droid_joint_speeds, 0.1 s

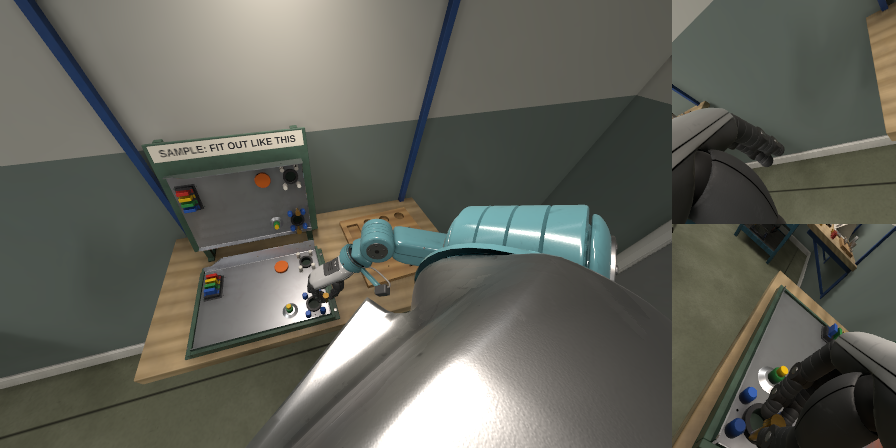R joints -28 48 2 136 51 -57 -17, 275 -248 93, 2 2 -100, 70 71 3, 6, tips 16 35 124, 24 55 125, 6 57 126. L joints 11 65 -5 144 49 -88 49, 362 302 255, 0 0 -100, -100 0 0, 96, tips 15 12 123, 21 -106 124, 4 -106 125. Torso joints 436. Base. Head -50 46. Camera 84 -62 633, 45 -53 -72, -76 -65 0

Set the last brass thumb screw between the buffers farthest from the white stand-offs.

[0.42, -0.08, -0.53, -0.20, -0.05, -0.01, -0.26, 1.00, 0.000, 0.000, 0.000, 0.000, 0.000, 0.000, 0.000, 0.000, 0.000, 0.00, 0.00, 0.01, 0.02, 0.00, -0.01, 0.01, 0.00, 0.000, 0.000, 0.000, 0.000, 0.000, 0.000, 0.000, 0.000, 0.000, -0.001, 0.000, 0.000, 0.00, 0.00, 0.00]
